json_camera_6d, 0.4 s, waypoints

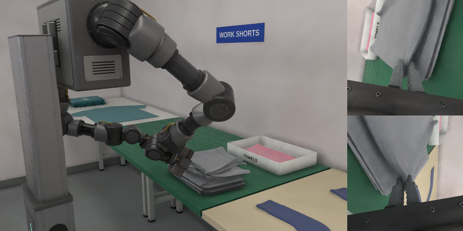R 106 217 1253, 82 48 33, 47 -88 10, 7. L -3 181 1435, 84 49 25, -47 87 -11, 10. Base. Camera 566, -3 -98 -21
{"right": {"position": [0.106, 0.217, 1.253], "rotation": [-0.337, -0.070, 0.939, 0.471, -0.876, 0.104], "gripper": 0.007}, "left": {"position": [-0.003, 0.181, 1.435], "rotation": [0.272, 0.029, -0.962, -0.474, 0.874, -0.108], "gripper": 0.010}, "base": [0.000, 0.000, 0.000]}

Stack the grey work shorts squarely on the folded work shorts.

{"right": {"position": [0.100, 0.221, 1.250], "rotation": [-0.349, -0.074, 0.934, 0.460, -0.882, 0.102], "gripper": 0.004}, "left": {"position": [-0.011, 0.185, 1.430], "rotation": [0.286, 0.032, -0.958, -0.463, 0.880, -0.109], "gripper": 0.006}, "base": [0.000, 0.000, 0.000]}
